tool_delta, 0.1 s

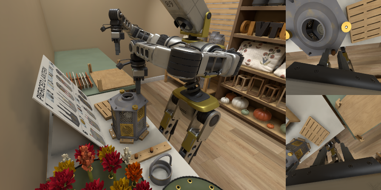R -157 232 987, 0 100 0, -1 0 100, 45. L -24 349 687, 0 100 0, -12 0 99, 28. Base. Camera 546, 0 48 88, 100 0 0

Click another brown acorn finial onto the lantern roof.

R500500500 L500500489500500500500
